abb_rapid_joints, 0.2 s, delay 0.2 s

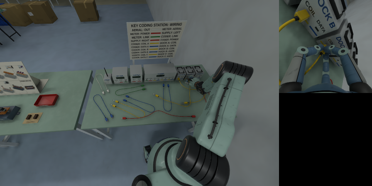R joints 45 66 85 128 45 -94, 578 -426 51, 86 -12 -49, 12 -90 43, 5, tips 0 -13 145, 3 1 142, -12 9 145. Torso joints 307. Base. Head -11 56. Camera 38 197 767, 54 -11 -83, -19 -98 0
MoveAbsJ [45.1,65.7,85.2,128.1,44.6,-93.8], vmax, fine, tool0;
g_MoveTo 4.7;
Set_thumb [0.0,-13.1,144.6];
Set_index [2.6,1.0,141.9];
Set_middle [-12.1,9.1,145.4];
Set_torso [307.3];
Set_base [0.0,0.0,0.0];
Set_head [-11.2,56.3];

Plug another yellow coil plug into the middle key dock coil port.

MoveAbsJ [44.2,66.7,82.3,127.7,43.1,-92.1], vmax, fine, tool0;
g_MoveTo 16.6;
Set_thumb [-2.0,11.0,128.5];
Set_index [-12.5,-8.2,129.6];
Set_middle [16.9,-13.8,118.5];
